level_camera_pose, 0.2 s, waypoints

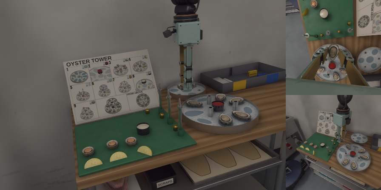R 148 330 903, -2 100 -1, -6 1 100, 47. Base. Camera 505, -3 38 92, 100 9 0
R537583476498600499494501600047 B500500500

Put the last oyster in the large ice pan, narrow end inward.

R544607477501600500493500600045
